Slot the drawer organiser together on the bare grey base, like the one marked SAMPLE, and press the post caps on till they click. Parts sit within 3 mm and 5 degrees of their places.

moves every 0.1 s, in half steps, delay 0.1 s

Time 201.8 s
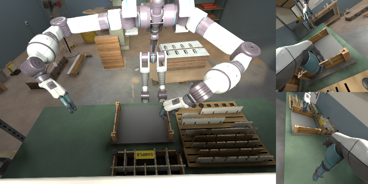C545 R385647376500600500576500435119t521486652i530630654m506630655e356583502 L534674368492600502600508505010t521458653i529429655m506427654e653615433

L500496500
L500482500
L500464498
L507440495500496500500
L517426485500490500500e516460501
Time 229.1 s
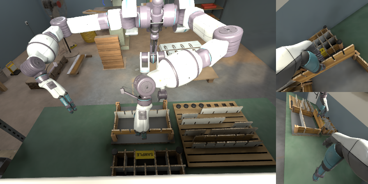C545 R385647376500600500576500435119t521486652i530630654m506630655e356583502 L494657334499599517501483599001t521453653i530432654m506431654e597578402

hold
hold
hold
L501494504500498498500
L503490507501496496500
L501494506
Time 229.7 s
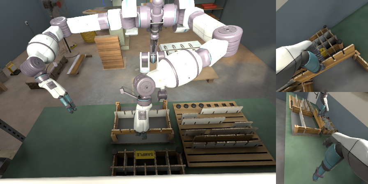C545 R385647376500600500576500435119t521486652i530630654m506630655e356583502 L494656335500599517500483599001t521453653i530432654m506431654e597577402

L501504504
L500506500
L501502494
L499500492
hold
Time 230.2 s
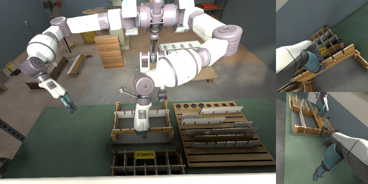C545 R385647376500600500576500435119t521486652i530630654m506630655e356583502 L495656335501599517499483599001t521453653i530432654m506431654e596577402

L500502500
L500502502
hold
L500498502
hold
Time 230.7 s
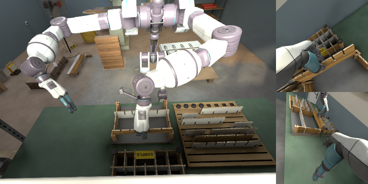C545 R385647376500600500576500435119t521486652i530630654m506630655e356583502 L494657335501599517499483598001t521453653i530432654m506431654e596577402

hold
L500500502500498500500
L497502504
L496502501500498500500
hold
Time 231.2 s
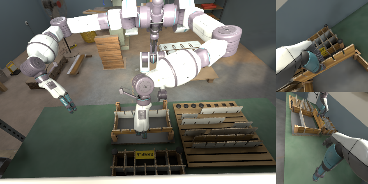C545 R385647376500600500576500435119t521486652i530630654m506630655e356583502 L494657335501599517498483598001t521453653i530432654m506431654e596577402

L498500500500500502500
L500502500
hold
L500500498500502500500
L500500498
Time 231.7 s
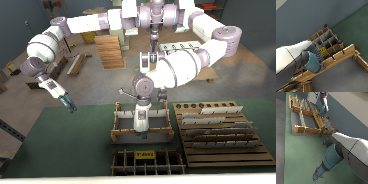C545 R385647376500600500576500435119t521486652i530630654m506630655e356583502 L494657335500599517498483599001t521453653i530432654m506431654e596578402

L500502498500502502500
hold
L502500502
L502500502500498500500
hold
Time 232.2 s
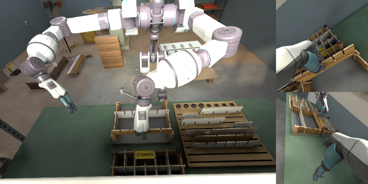C545 R385647376500600500576500435119t521486652i530630654m506630655e356583502 L494657335499599517499483599001t521453653i530432654m506431654e597578402

hold
hold
hold
L501498508488500500500
L501498516478500500500e518486503
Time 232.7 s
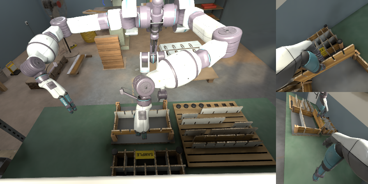C545 R385647376500600500576500435119t521486652i530630654m506630655e356583502 L494658335499599517498483599001t521453653i530432654m506431654e597578402

L500500520476502500500e518486503
L499502518478502500500e512492502
L498512512484500499500
L499518506490500500500
L499534504494500499500
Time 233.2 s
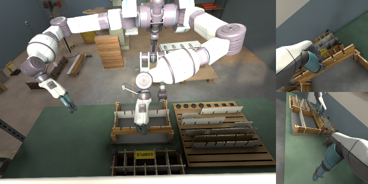C545 R385646376500600500576500435119t521486652i530630654m506630655e356583502 L494658339499600497499503600001t521453653i530432654m506431654e601576403

L502544500
L502548500e494524499
L500546500e494522499
L500536500e494520499
L500526500e496516499
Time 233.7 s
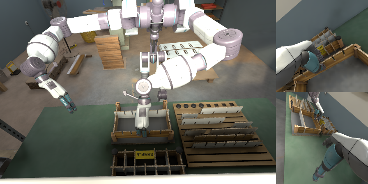C545 R385647376500600500576500435119t521486652i530630654m506630655e356583502 L494670339499600495499505600001t521453653i530432654m506431654e600583403

L500516500e498508500
L500512502
hold
hold
hold
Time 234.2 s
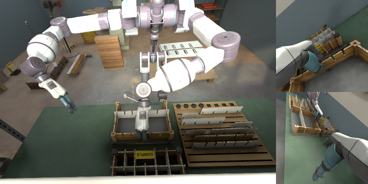C545 R385647376500600500576500435119t521486652i530630654m506630655e356583502 L494674339499600495499505600001t521453653i530432654m506431654e599585403

Lt502491497i499506497m500502499
Lt501497499i500502499m500501500
Lt500501500i500499500m500499500
hold
Lt500501500i500499500m500499500
Lt500501500i500499500m500499500
Lt500503500i500497500m500497500
Lt500505500i500495500m500495500
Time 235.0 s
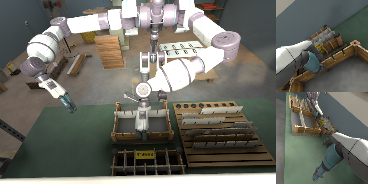C545 R385647376500600500576500435119t521486652i530630654m506630655e356583502 L494674339499600495499505600005t521456654i530429654m505429655e599585403

Lt500504500
hold
L500498500
L500482500
L502462498
